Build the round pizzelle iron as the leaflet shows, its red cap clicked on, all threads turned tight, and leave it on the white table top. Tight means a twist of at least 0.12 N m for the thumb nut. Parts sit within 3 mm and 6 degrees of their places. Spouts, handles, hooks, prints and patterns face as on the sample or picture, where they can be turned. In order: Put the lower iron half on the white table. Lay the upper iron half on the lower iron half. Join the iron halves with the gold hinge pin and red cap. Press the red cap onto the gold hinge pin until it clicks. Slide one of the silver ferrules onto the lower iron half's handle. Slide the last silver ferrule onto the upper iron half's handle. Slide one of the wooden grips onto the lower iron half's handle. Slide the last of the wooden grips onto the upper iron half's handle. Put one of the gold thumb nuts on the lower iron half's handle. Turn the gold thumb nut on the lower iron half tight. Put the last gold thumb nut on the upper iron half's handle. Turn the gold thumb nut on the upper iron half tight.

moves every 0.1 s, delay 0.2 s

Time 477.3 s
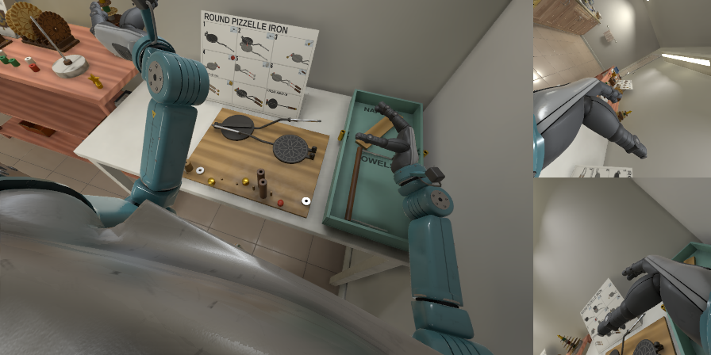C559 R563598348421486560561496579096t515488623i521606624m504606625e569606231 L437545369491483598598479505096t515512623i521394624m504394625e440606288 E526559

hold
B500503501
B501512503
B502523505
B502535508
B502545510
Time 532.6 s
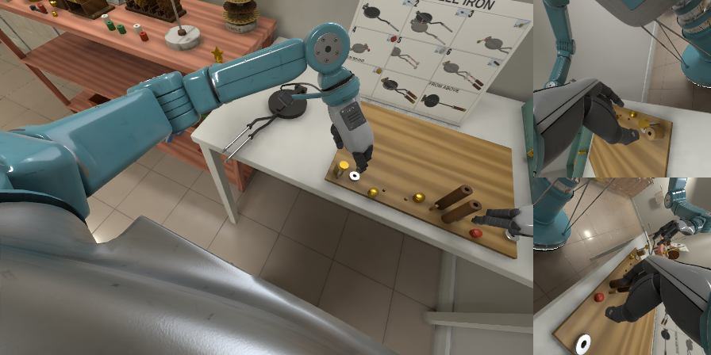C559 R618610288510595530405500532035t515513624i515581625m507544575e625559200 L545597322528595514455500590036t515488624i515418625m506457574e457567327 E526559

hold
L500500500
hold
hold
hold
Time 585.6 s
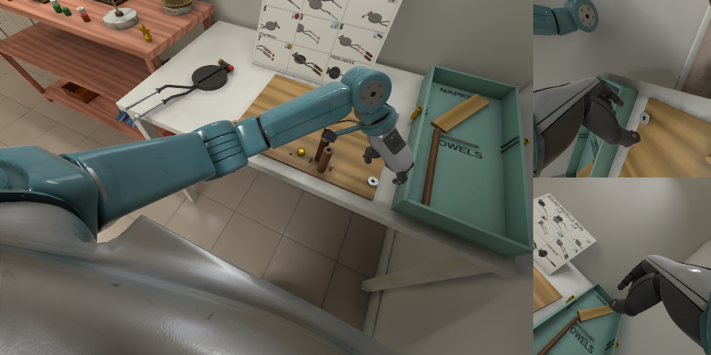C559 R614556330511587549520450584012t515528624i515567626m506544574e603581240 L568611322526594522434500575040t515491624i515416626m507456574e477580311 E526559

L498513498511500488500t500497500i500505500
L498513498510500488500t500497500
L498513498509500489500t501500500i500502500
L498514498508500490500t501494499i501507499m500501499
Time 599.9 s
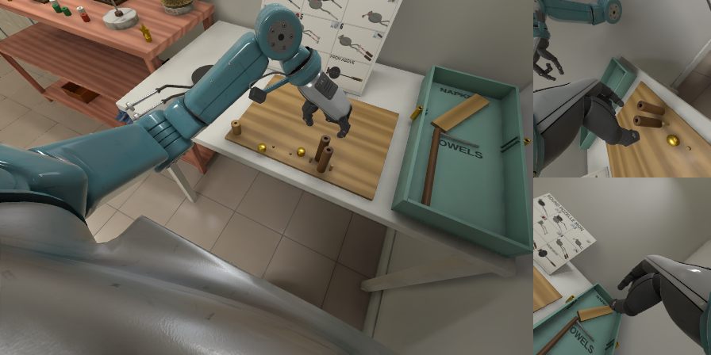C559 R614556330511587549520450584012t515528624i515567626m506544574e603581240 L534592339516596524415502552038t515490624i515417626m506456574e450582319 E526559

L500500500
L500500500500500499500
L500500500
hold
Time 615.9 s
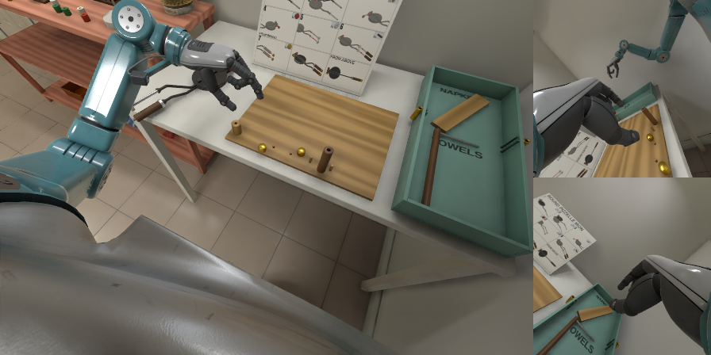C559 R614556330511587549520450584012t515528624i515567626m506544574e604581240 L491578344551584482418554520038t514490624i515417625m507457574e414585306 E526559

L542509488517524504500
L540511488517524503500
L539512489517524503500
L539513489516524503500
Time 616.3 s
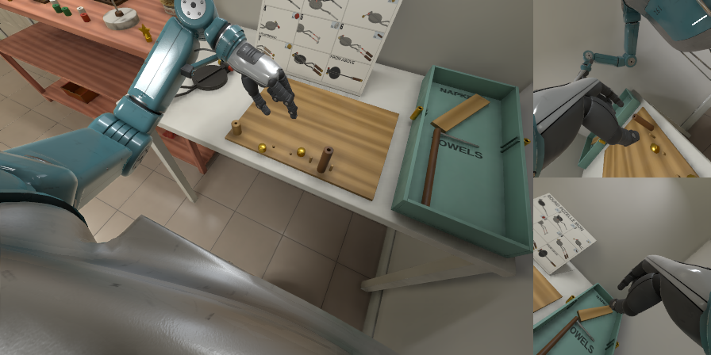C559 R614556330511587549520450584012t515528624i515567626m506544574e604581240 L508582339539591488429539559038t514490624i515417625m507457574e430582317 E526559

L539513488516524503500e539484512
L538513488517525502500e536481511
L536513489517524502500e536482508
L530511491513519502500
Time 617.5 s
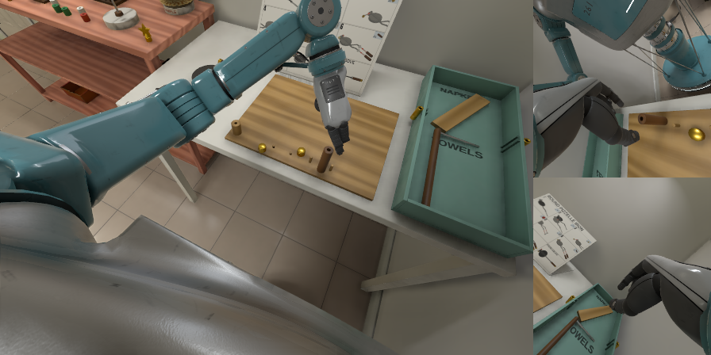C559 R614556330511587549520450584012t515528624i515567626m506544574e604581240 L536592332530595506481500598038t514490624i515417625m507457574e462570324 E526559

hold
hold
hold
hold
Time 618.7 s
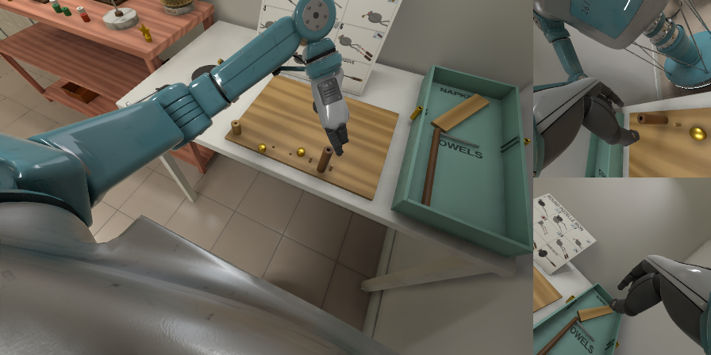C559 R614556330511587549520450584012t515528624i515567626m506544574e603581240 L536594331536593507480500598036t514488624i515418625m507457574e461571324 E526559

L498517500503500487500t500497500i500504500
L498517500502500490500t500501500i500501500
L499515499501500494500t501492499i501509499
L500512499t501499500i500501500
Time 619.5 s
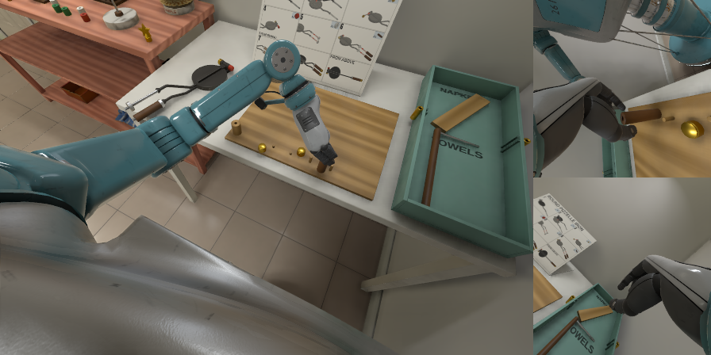C559 R614556330511587549520450584012t515528624i515567626m506544574e604581240 L536605331556582512480500598021t515479624i516429625m507457574e449584317 E526559

hold
hold
hold
hold
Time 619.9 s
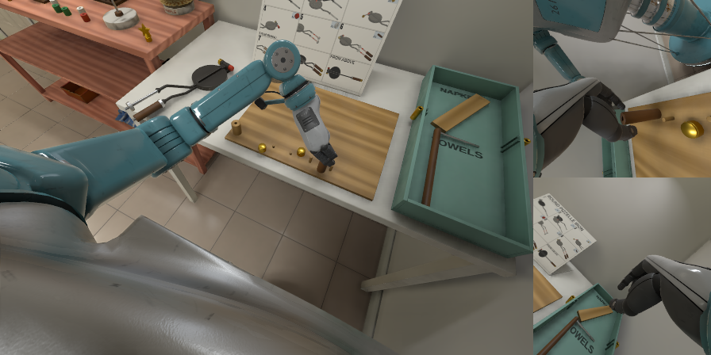C559 R614556330511587549520450584012t515528624i515567626m506544574e604581240 L536605331556582512480500598024t515481624i515426625m507457574e449583317 E526559

hold
hold
hold
hold
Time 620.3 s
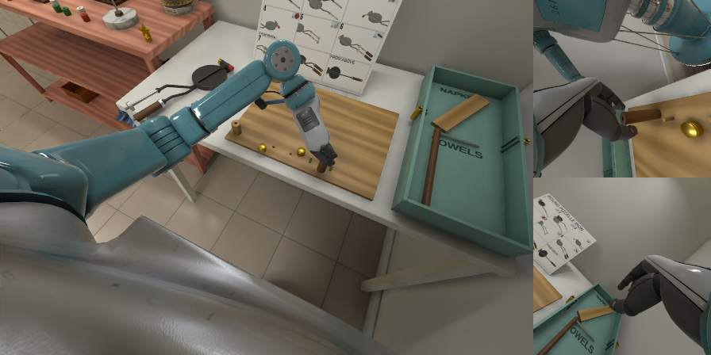C559 R614556330511587549520450584012t515528624i515567626m506544574e604581240 L536605331556582512480500598024t515481625i515426625m507457574e449583317 E526559

hold
Lt500496500i500502500
Lt500491500i500507500
Lt500487500i500511500
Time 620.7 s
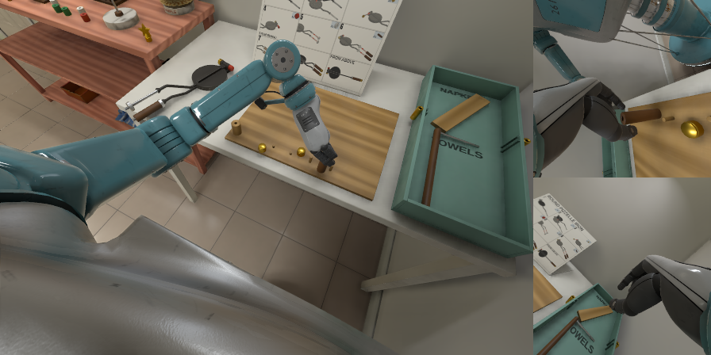C559 R614556330511587549520450584012t515528624i515567626m506544574e604581240 L536605331556582512480500598023t515480625i515426625m507457574e449583317 E526559

Lt500488500i500511500
Lt500493500i501511500
Lt500497499i500504499
Lt502484494i503515494m500500498
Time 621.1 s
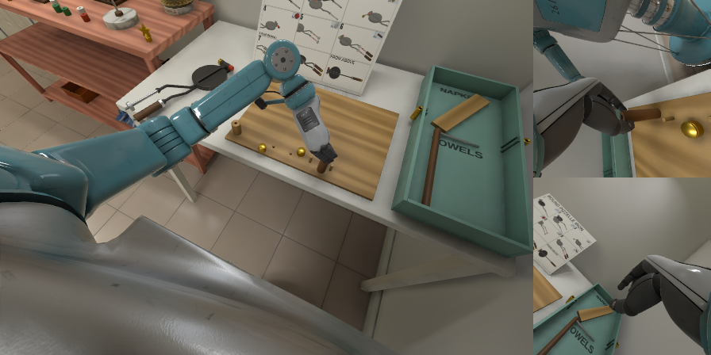C559 R614556330511587549520450584012t515528624i515567626m506544574e604581240 L536605331556582512480500598008t515469625i515436626m507457574e449583317 E526559

Lt503472488i504525488m500500497
Lt503469486i505528487m500500497
Li506530487m500500497
Lm500500497
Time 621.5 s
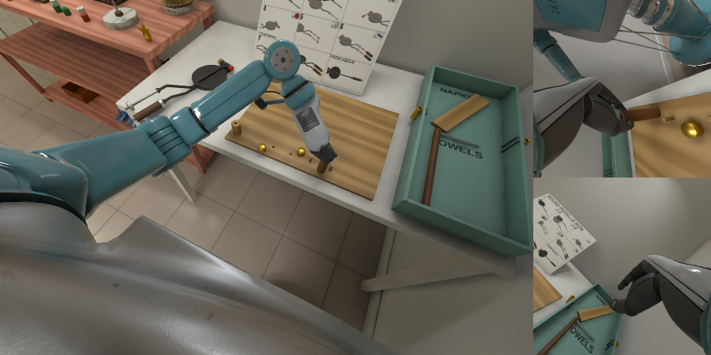C559 R614556330511587549520450584012t515528624i515567626m506544574e604581240 L536605331556582512480500598006t516467624i515437625m507456571e449583317 E526559

Lm500500497
Li506531486m500500497
hold
Lt502472488m500500497
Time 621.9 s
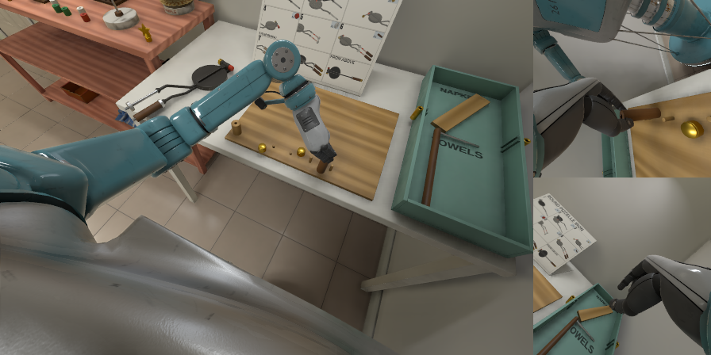C559 R614556330511587549520450584012t515528624i515567626m506544574e604581240 L536605331556582512480500598005t516466624i515436625m507456567e449583317 E526559

hold
hold
L500493500m499499498
L499485500499499500500
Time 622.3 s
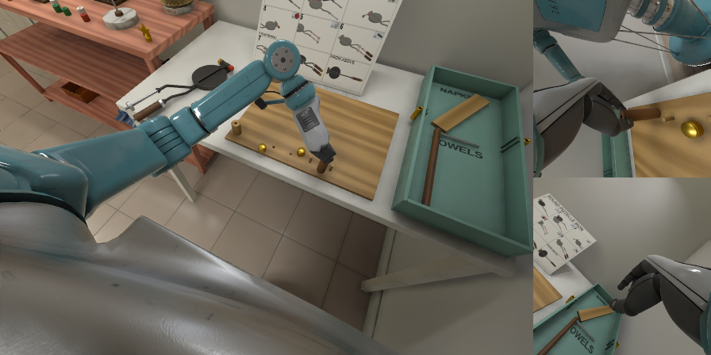C559 R614556330511587549520450584012t515528624i515567626m506544574e604581240 L536605331556582512480500598005t516466624i515436625m507456565e449583317 E526559

L491480501497495500500
L481480503494490499500
L468487504489483498500
L459494505486478498500
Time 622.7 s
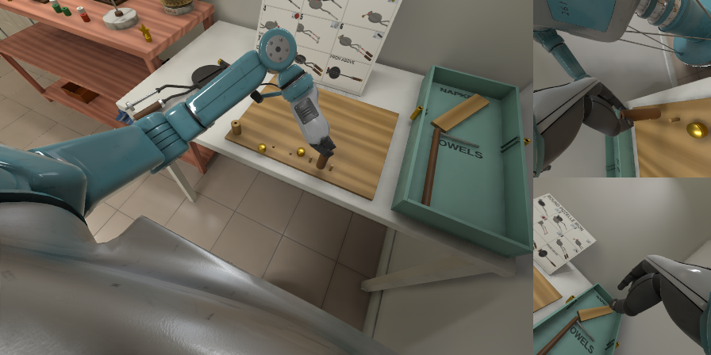C559 R614556330511587549520450584012t515528624i515567626m506544574e603581240 L533599332556582512475503597005t516466624i515436625m506455563e448582318 E526559

L454499505484476498500
L453500505484475498500
L454501505484475498500
L454500505484475497500
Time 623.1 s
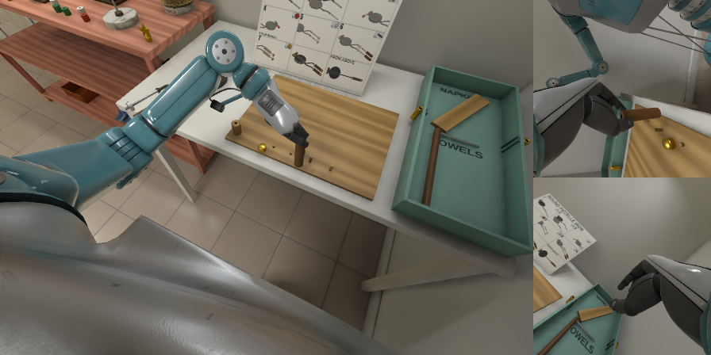C559 R614556330511587549520450584012t515528624i515567626m506544574e604581240 L516596334554583513446522581005t516466624i515436625m506455563e430586312 E526559

L454500505483475497500
L454500506483475496500
L455501506483476496500
L455501505483476495500
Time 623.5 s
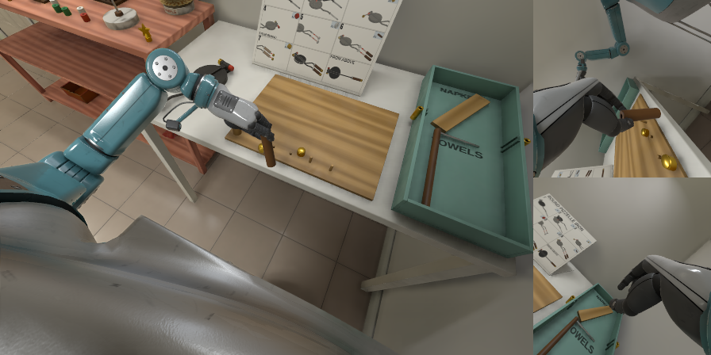C559 R614556330511587549520450584012t515528624i515567626m506544574e604581240 L496596336553584513423541549005t516466624i515436625m506455563e409587299 E526559

L455501505483476495500
L455501505483476495500
L456501505483477494500
L456501506483477494500
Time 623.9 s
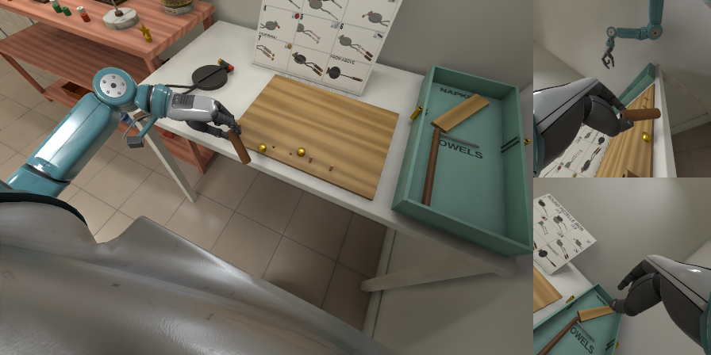C559 R614556330511587549520450584012t515528624i515567626m506544574e604581240 L477596338555583511417555507005t516466624i515436625m506455563e395586282 E526559

L456501506483476494500
L456501505483476493500
L456501504484477492500
L456502505484477492500
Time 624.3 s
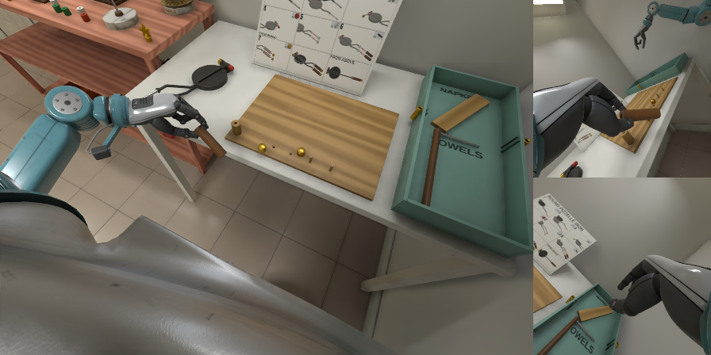C559 R614556330511587549520450584012t515528624i515567626m506544574e604581240 L458596340559580511427559465005t516466624i515436625m506455563e390586265 E526559

L456502505484476492500
L456502505484476492500t501472488i506532485
L456502504485476492500
L455503504486475491500
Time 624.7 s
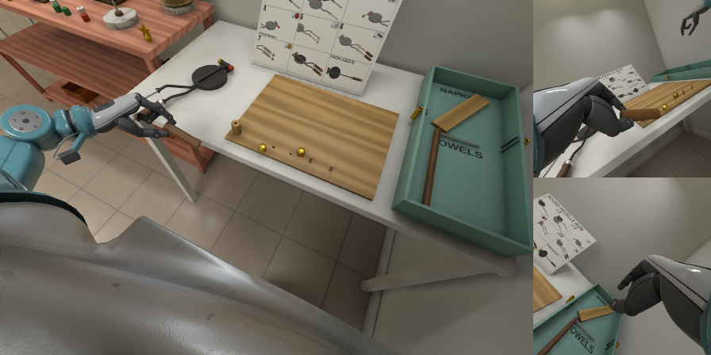C559 R614556330511587549520450584012t515528624i515567626m506544574e604581240 L439596342565575514453554430005t516466624i515436625m506455563e390585252 E526559

L455504504486475490500
L455504504487475490500
L456504504488475490500
L456505504489474490500e497489483
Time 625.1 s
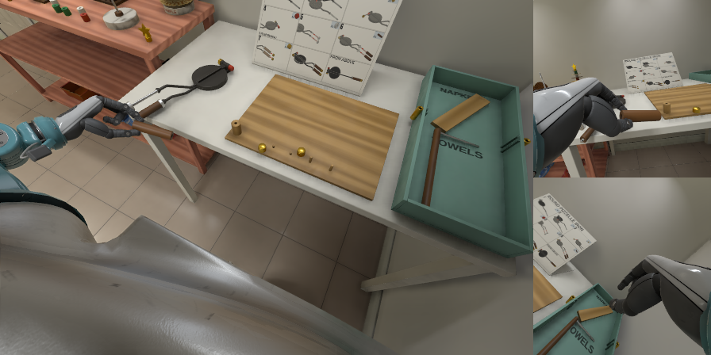C559 R614556330511587549520450584012t515528624i515567626m506544574e604581240 L420597344568569523490540409005t514466624i516436625m506455563e390582242 E526559

L456506503491474489500e497488484
L456506503492473489500e496487486
L457506503492473489500
L458507504492473489500t504472488
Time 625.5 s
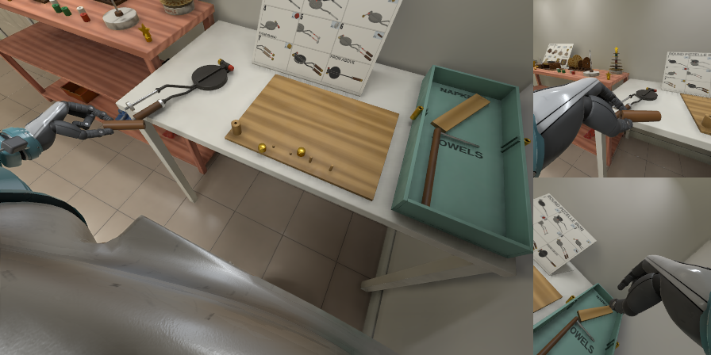C559 R614556330511587549520450584012t515528624i515567626m506544574e604581240 L399600346567562541536522409005t513466624i516436625m506455563e388577234 E526559

L458508505492474489500e496492498
L462511506492475490500e501503503
L480518511494482493500e504512509
L499524515497491496500e506517513
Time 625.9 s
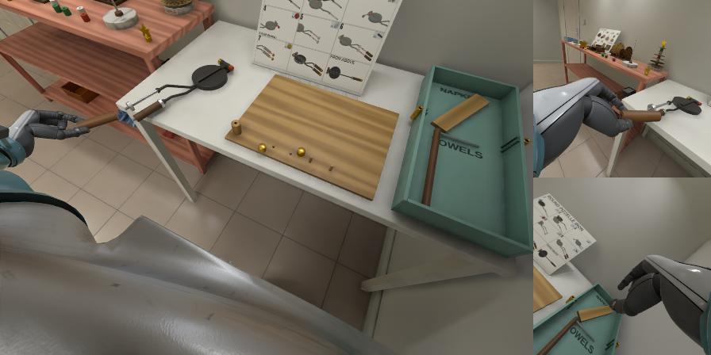C559 R614556330511587549520450584012t515528624i515567626m506544574e604581240 L383602348559558556566506425005t514466624i516436625m506455563e386573232 E526559

L507519514t505472488i505531485e507516512
L507510509500499500500e505511508
L504503504e503506504
L502501501e501502501
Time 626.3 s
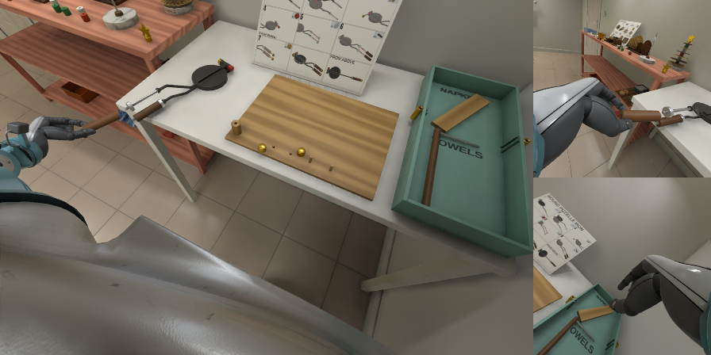C560 R614556330511587549520450584012t515528624i515567626m506544574e604581240 L381610354555558561575500433006t514467624i516436625m506455563e388578237 E526559

hold
hold
hold
hold
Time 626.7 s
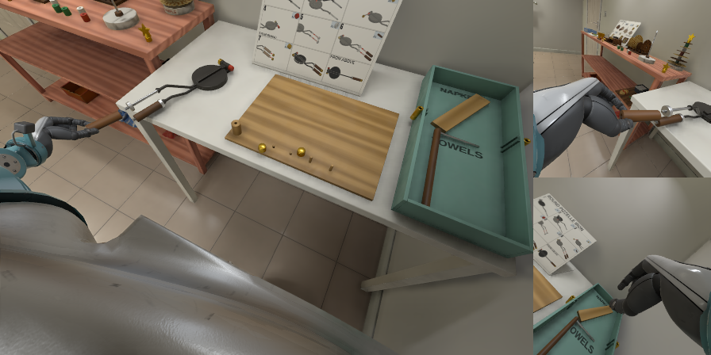C559 R614556330511587549520450584012t515528624i515567626m506544574e604581240 L382611354554558561575500434006t515467624i516437625m506455563e389580238 E526559

hold
hold
hold
hold
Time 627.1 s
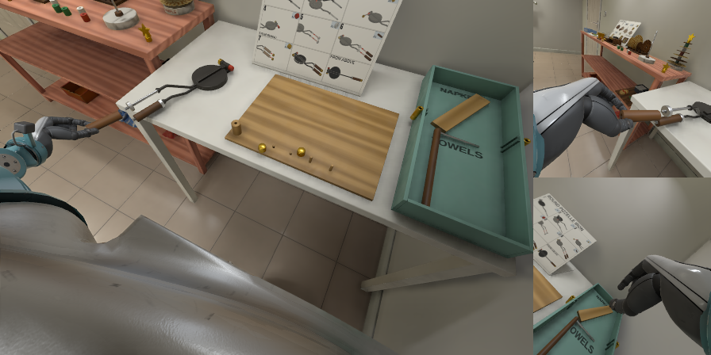C559 R614556330511587549520450584012t515528624i515567626m506544574e604581240 L382611354554558561575500434006t515467624i516437625m506455563e389580238 E526559

hold
Lt505472488
hold
hold
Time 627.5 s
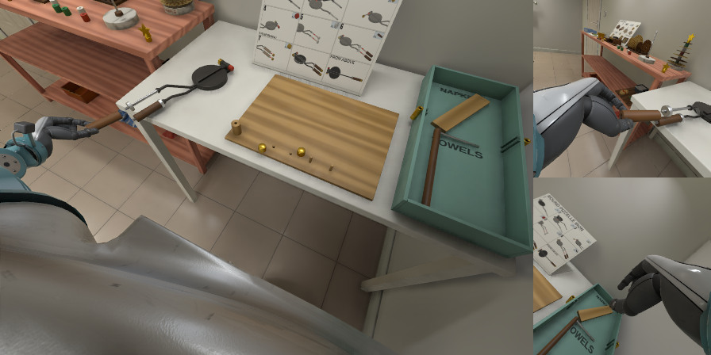C559 R614556330511587549520450584012t515528624i515567626m506544574e604581240 L382611354554558561575500434006t515467624i516437625m506455563e389580238 E526559

hold
hold
hold
hold
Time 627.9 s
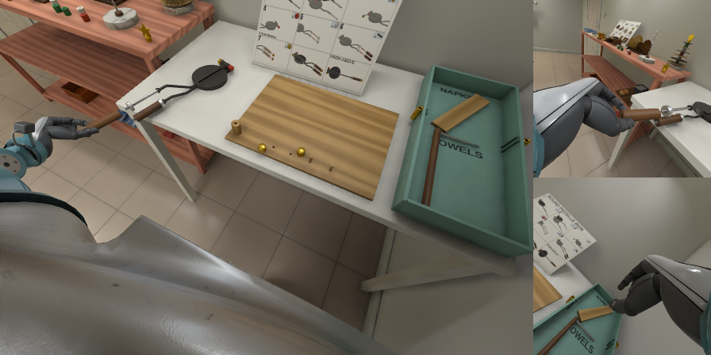C559 R614556330511587549520450584012t515528624i515567626m506544574e604581240 L382611354554558561575500434006t517467624i516437625m506455563e389580238 E526559

hold
hold
hold
hold
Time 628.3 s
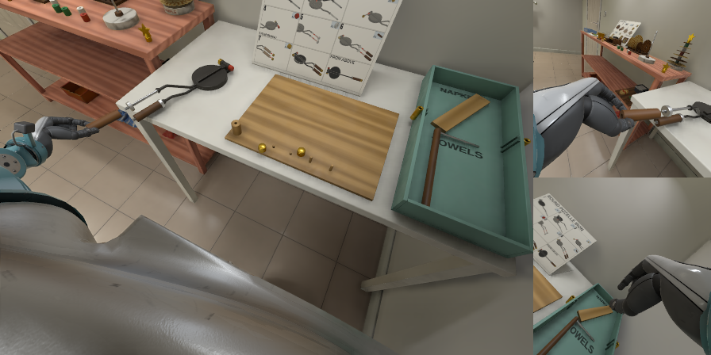C559 R614556330511587549520450584012t515528624i515567626m506544574e604581240 L382611354554558561575500434006t517467624i516437625m506455563e389580238 E526559

hold
hold
hold
hold
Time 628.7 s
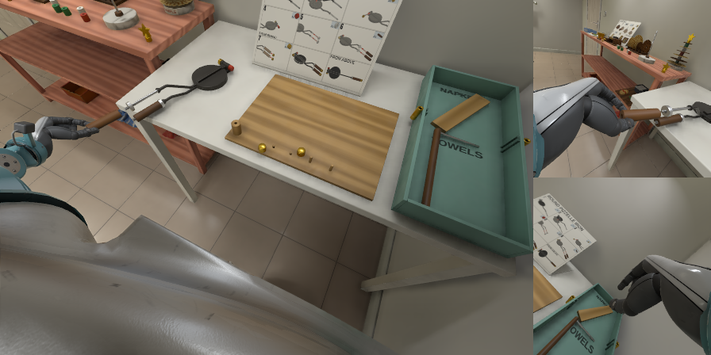C559 R614556330511587549520450584012t515528624i515567626m506544574e604581240 L382611354554558561575500434006t517467624i516437625m506455563e389580238 E526559

hold
hold
hold
hold
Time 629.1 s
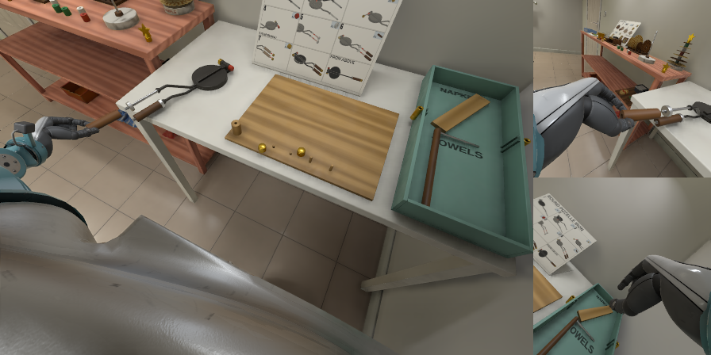C559 R614556330511587549520450584012t515528624i515567626m506544574e604581240 L382611354554558561575500434006t517467624i516437625m506455563e389580238 E526559

hold
hold
hold
hold
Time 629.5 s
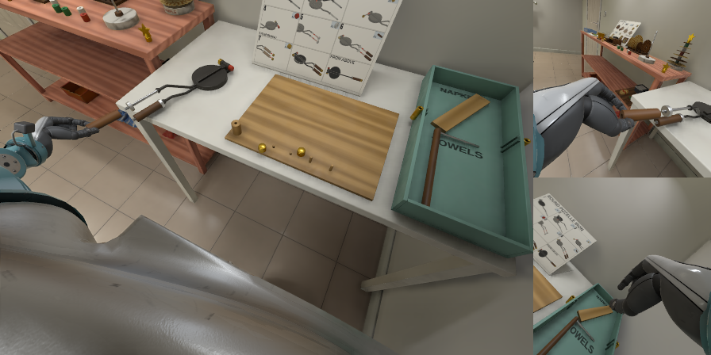C559 R614556330511587549520450584012t515528624i515567626m506544574e604581240 L382611354554558561575500434006t517467624i516437625m506455563e389580238 E526559

hold
hold
hold
hold
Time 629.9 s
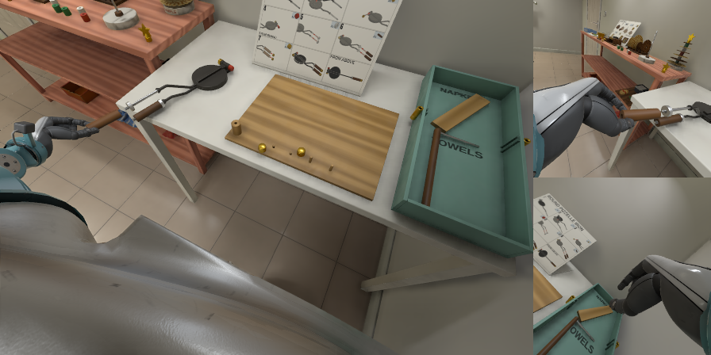C559 R614556330511587549520450584012t515528624i515567626m506544574e604581240 L382611354554558561575500434006t517467624i516437625m506455563e389580238 E526559

hold
hold
hold
hold
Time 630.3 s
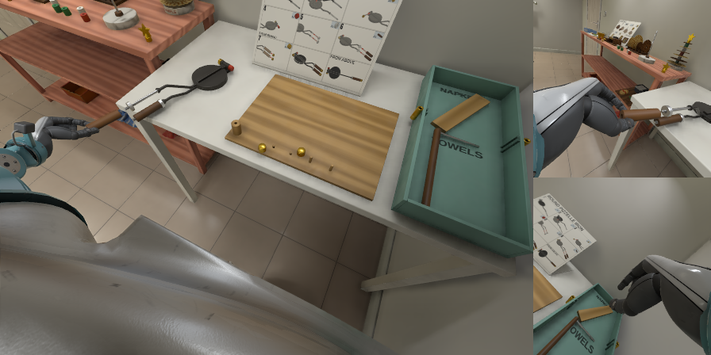C559 R614556330511587549520450584012t515528624i515567626m506544574e604581240 L382611354554558561575500434006t517467624i516437625m506455563e389580238 E526559

Lt502472488i505531485
hold
hold
hold
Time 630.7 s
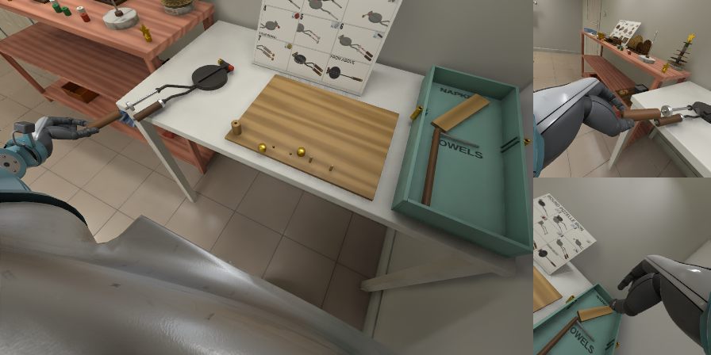C559 R614556330511587549520450584012t515528624i515567626m506544574e604581240 L382611354554558561575500434006t516467624i516437625m506455563e389580238 E526559

L501501503501498499500
L503503505502496498500
L504504506502496498500
L505503506502496498500
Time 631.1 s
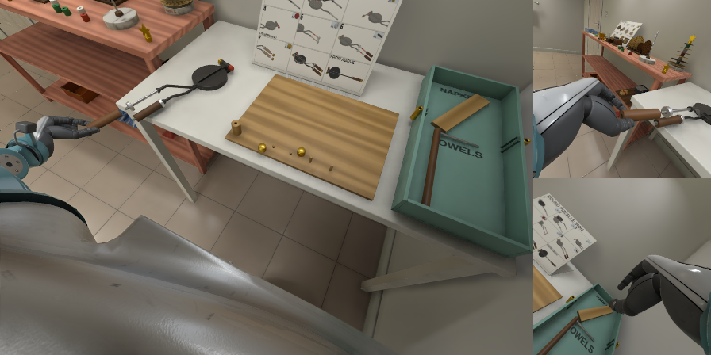C559 R614556330511587549520450584012t515528624i515567626m506544574e604581240 L382611355554557563576500435006t516467624i516437625m506455563e389580238 E526559

L504502505502497499500
L504501504
L503500504
L504500504
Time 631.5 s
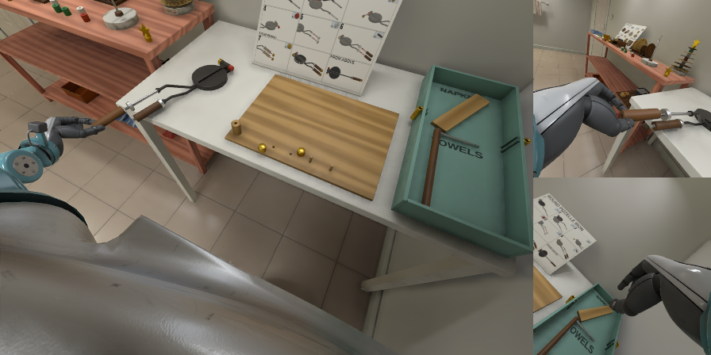C559 R614556330511587549520450584012t515528624i515567626m506544574e604581240 L384612358551554567579500439006t516467624i516437625m506455563e395587240 E526559

L505500506
L506500507
L506500506
hold
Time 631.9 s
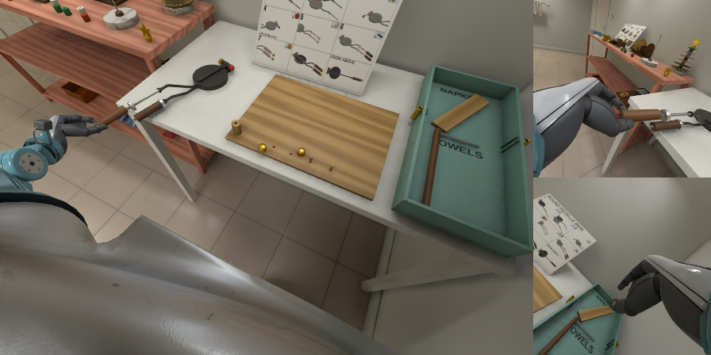C559 R614556330511587549520450584012t515528624i515567626m506544574e604581240 L385612360551554567579500439006t515467624i516437625m506455563e395588241 E526559

hold
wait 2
L501500499
L501499497499500501500
L502499498
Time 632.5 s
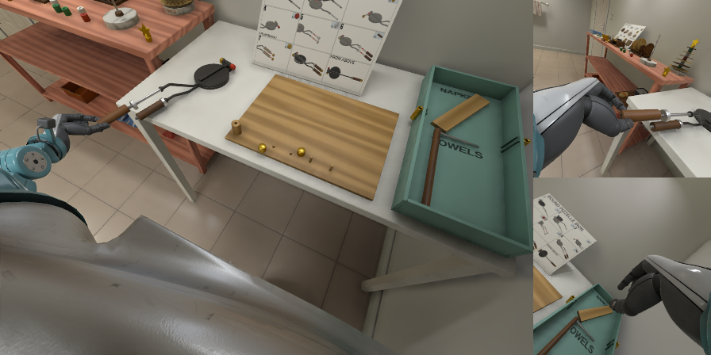C559 R614556330511587549520450584012t515528624i515567626m506544574e604581240 L386612360551554567579500439006t515467624i516437625m506455563e396589242 E526559

L503500501
L503500503500501500500
L504500504
L505500505
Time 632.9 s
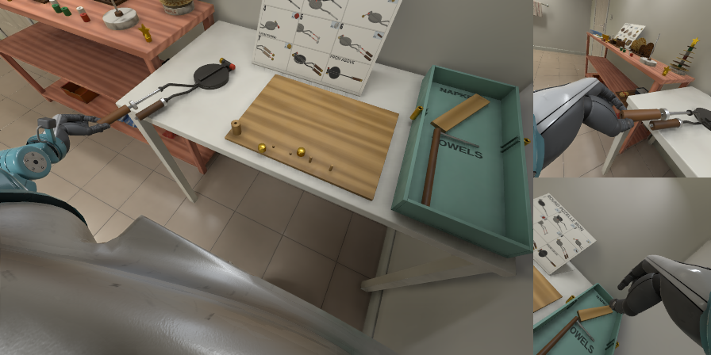C559 R614556330511587549520450584012t515528624i515567626m506544574e604581240 L387612360551555566579501439006t516467624i516437625m506455563e397589242 E526559

L505500506
L503500504
L501499502
hold
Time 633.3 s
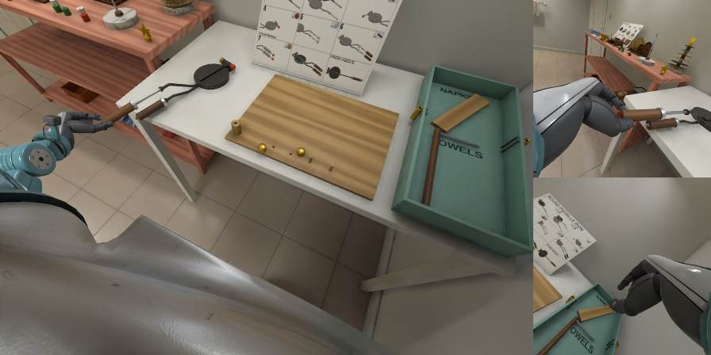C559 R614556330511587549520450584012t515528624i515567626m506544574e604581240 L389612362551555566579500438006t516467624i516437625m506455563e397590244 E526559

hold
L500500500
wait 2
L504500504
L508501510
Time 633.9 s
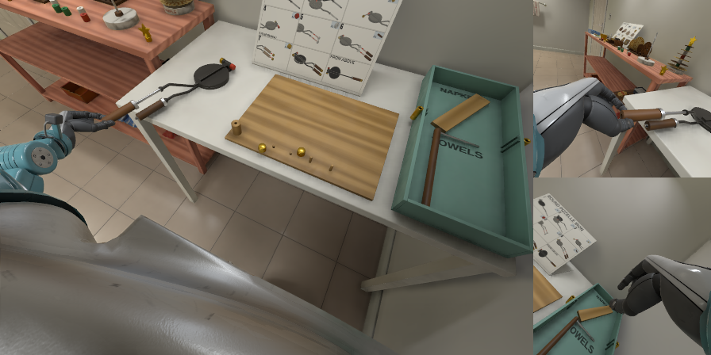C559 R614556330511587549520450584012t515528624i515567626m506544574e604581240 L389612362551555566579500438006t516467624i516437625m506455563e397591244 E526559

L512501515
L515501519
L518500521
L519500522
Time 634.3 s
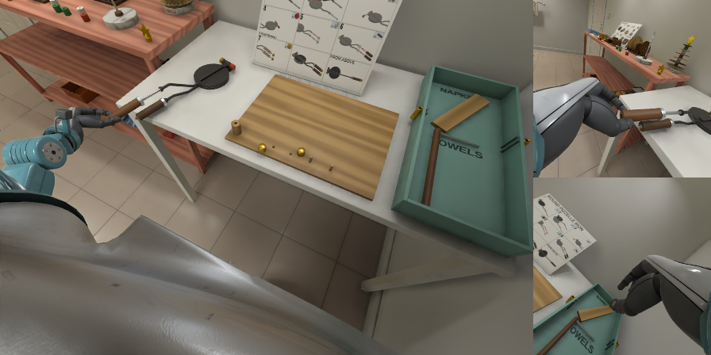C559 R614556330511587549520450584012t515528624i515567626m506544574e604581240 L393612367552555566579500438006t516467624i516437625m506455563e399593248 E526559

L517501520
L514501516
L510501511
L506501506
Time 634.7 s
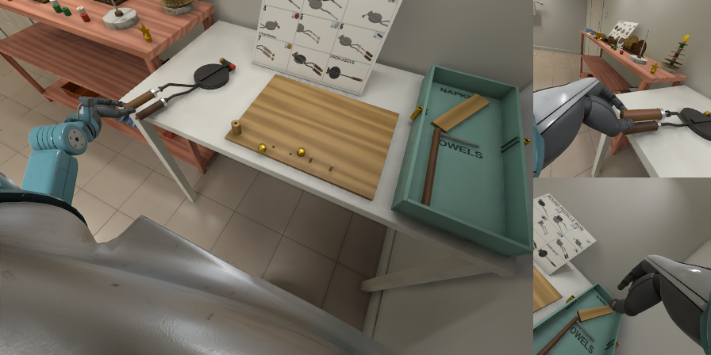C559 R614556330511587549520450584012t515528624i515567626m506544574e604581240 L401612376551555566579501438006t516467624i516437625m506455563e405598258 E526559

L503501503t503473489
hold
hold
hold
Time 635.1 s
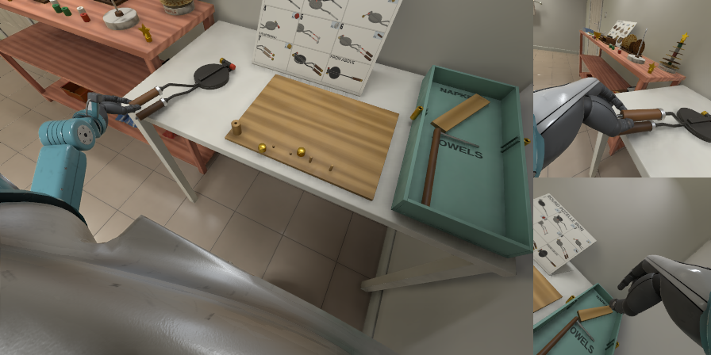C559 R614556330511587549520450584012t515528624i515567626m506544574e604581240 L402612378551555566579500438006t516467624i516437625m506455563e406599260 E526559

hold
Lt501486495i502517494
Lt500499500i500500501
Lt500501500i500499500
